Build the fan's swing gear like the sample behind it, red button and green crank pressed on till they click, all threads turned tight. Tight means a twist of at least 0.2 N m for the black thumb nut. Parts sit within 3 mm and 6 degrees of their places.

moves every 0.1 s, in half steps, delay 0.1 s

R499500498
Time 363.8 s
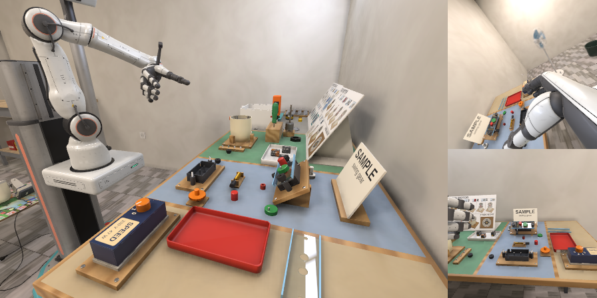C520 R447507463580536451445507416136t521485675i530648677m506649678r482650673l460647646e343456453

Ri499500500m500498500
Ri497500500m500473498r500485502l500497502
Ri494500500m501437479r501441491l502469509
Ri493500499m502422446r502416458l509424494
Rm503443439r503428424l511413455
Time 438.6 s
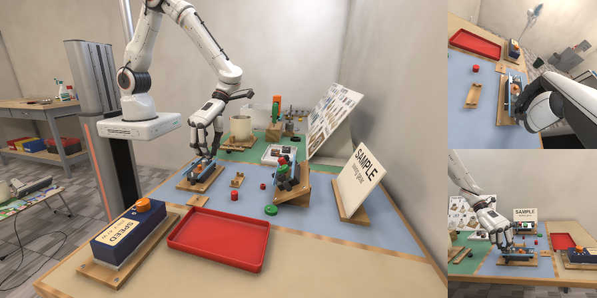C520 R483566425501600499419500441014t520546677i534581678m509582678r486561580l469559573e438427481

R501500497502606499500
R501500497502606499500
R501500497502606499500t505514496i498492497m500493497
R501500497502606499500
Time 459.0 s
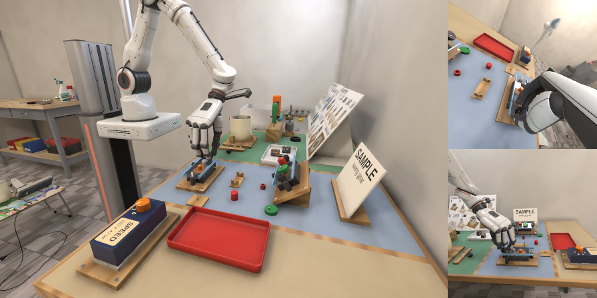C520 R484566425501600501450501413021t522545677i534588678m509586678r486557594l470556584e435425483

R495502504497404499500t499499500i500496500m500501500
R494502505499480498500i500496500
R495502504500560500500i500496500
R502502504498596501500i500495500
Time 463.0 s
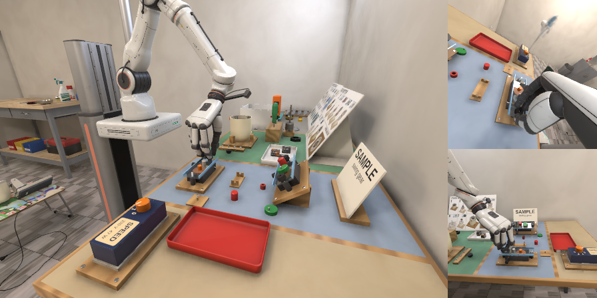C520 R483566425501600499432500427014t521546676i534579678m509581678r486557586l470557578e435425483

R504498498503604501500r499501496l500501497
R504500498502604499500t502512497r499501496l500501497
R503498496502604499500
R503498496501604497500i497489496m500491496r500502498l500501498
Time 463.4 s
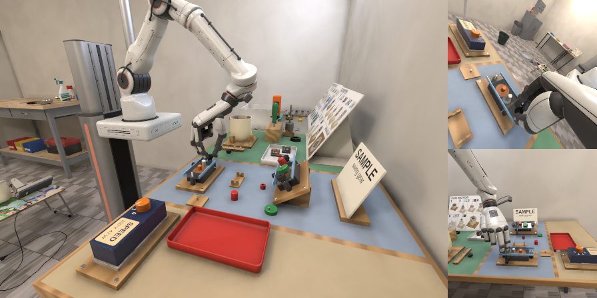C520 R483566425500600499400500498013t521547676i535580679m509582678r486559582l469558574e446435473

R502498495501604497500
R502498495501604497500t501508498i498492497m500493497r500501499
R502498495501602497500t500503499i499497499m500498499r500499500
R500498496500590496500t500499500i500501500m500501500r500499501l500499501
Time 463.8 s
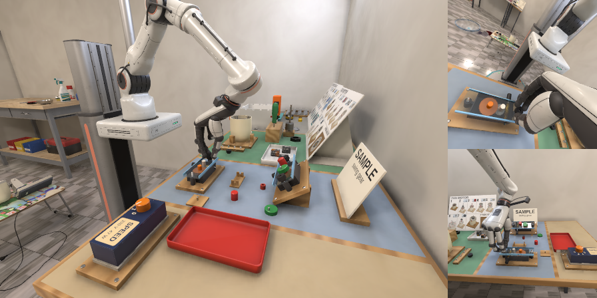C520 R483566425499600499428500569013t521547676i535581679m509582678r486560580l469559573e447442461

R500496496500518496500t500498500
R500494496500438496500t500498500i500501500m499501500l500500501
R502496499501398497500t500497500i500501499m500501499
R499496498500392500500t500495500i499504499m500506499r500499502l501500502
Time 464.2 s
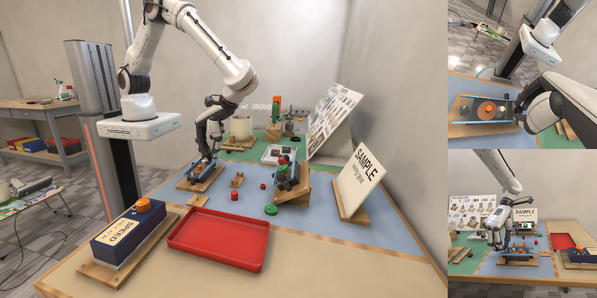C520 R484566425501600500426501567018t521545676i535585680m508585679r486559581l469559574e445442459

R499498498498390501500t500494500i499507498m500507499r500497504l501498505
R497498499497390499500t500496501i498507499m500507500r500499508l500499505
R498498501498392501500t500500501i499504499m500502500l501498507
R498496501496392502500t500503500i499500500m500499500r500500505l501499505
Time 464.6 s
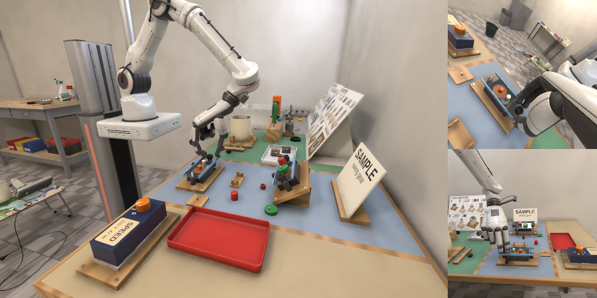C520 R484566425502600501400502493031t521539676i534592678m509592678r486557587l469557579e447437470

R498496501496392502500t500503500i500498500r500500503l501498504
R498498501498392501500t500504500m500498500r500500504l501499503
R498498501498392501500t500504500i500496500m500496500
R498498501497392499500t500504500i500496500m500496500
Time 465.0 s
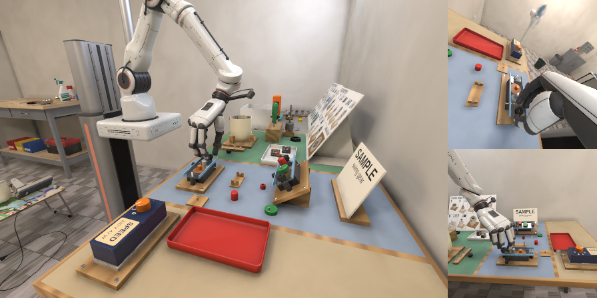C520 R484566425500600501435501424026t521543677i534590678m509590678r486557593l470555584e438427481

R496498502497392499500t500504500i500496500m500495500
R495502504500406500500t500499500i500496500m500495500
R495502504500480500500i500496500m500495500
R496500502497560499500i500496500m500495500
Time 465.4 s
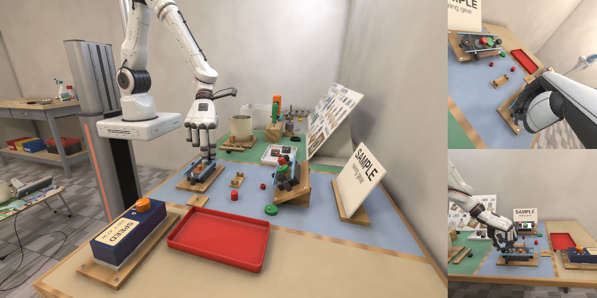C520 R483566425500600501496501400019t523544677i534585678m509584678r486557594l470555585e424420486

R503500501497596499500i500495500m500495500
R501500502500604500500i500495500m501500500
R501502502503606501500i500495500m500500499
R503500501503604501500t500502500i500499500m500497499
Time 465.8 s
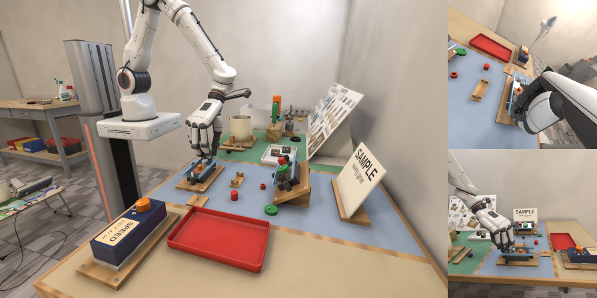C520 R483566425502600499432500427017t522543677i534580678m509584679r486557594l470555585e435425483

R501500502503604501500t500507499i499498499m499493498r500500499l500501498
R500502500503604501500t501512497i499495498m499490497r500500496l500500496
R500502500502604499500t501515496i498493497m499488495l501500496
R501500497502602499500t500513496i498492497r500500496l501501496
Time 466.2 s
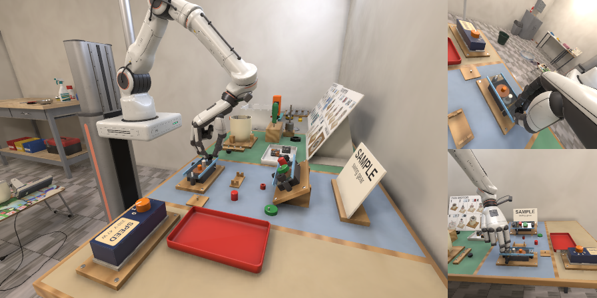C520 R483566425500600499400500498014t522547676i534580678m509584679r486557591l470556582e446435473

R501500497504602498500r500500496l501501496
R499500498503604496500t500508498i499494498m500492497l501500498
R499500498500604496500t500503499i500498499m500497499r500500501l500499501
R501500497501590497500t500499500i500501500m500501500r500500503
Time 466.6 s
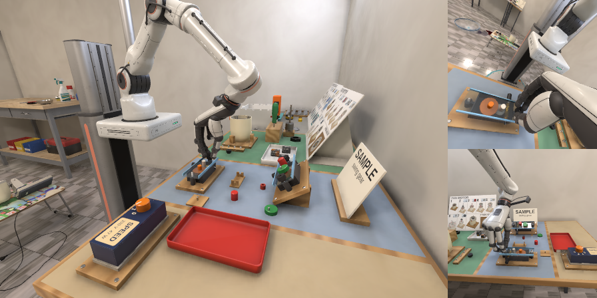C520 R483566425499600499428500569013t523548676i534581678m509584679r486557587l471556578e447442460

R501498497501516497500t500498500m500501500l500500502
R502496499501436497500t499498500i499501500m500501500l500500501
R501496502501398497500t500497500i499501499m500502499
R500498500499392498500t499495500i499504499m500506499r500500501l500500501
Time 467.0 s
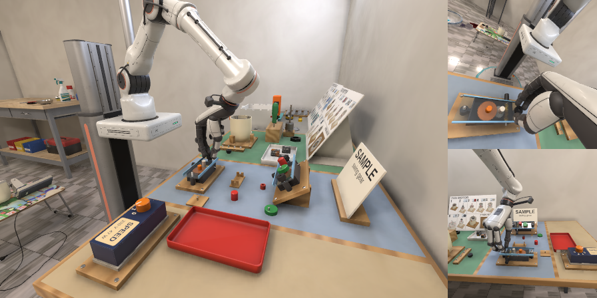C520 R484566425500600500425500567018t523546676i534585679m509586680r487557590l470556581e445442458

R499498498497392499500t499497501i499506499m500507499r500500502l500500502
R499498498498392501500t498496501i500506499m500504499r499500503l500500503
R498498501498390501500t499500501i500503500m500500499
R498498501498390501500i500500501
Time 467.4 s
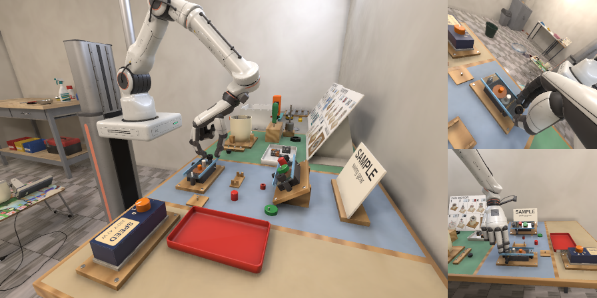C520 R484566425501600501400501493028t522542677i534591678m509592678r486557592l469555583e447437470

R496498502496392502500t499501500i500499500r500500501
R498498501496394502500t500504500i500498500m500498500l501500501
R496498502498392501500t500506500i500494500m500495500
R496498502497392499500t500506500i500495500
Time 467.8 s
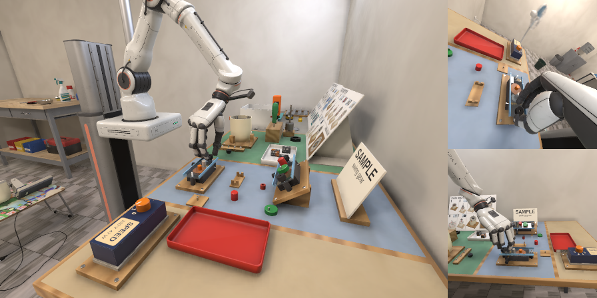C520 R484566425500600500435501424024t521544677i534590678m509590678r486557593l470555584e438427481

R496498502497392499500t500501500i500494500m500495500
R495502503500400500500i500494500m500495500
R494502505500436500500i500495500m500495500
Ri500494500m500495500
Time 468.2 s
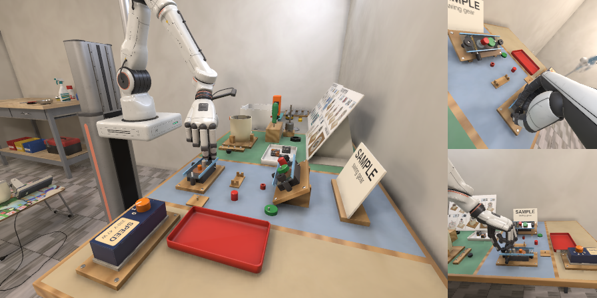C520 R484566425500600501502501400017t523544678i534583678m509584678r486557594l470555585e424419486

Rt499506498i500498499m500499499
Rt499512497i499495498m500497498r500501497l500500497
R497500504500506500500t500518495i498493497m500494497r500500496l501500496
R499500498500542500500i498492497m500493497r500500496
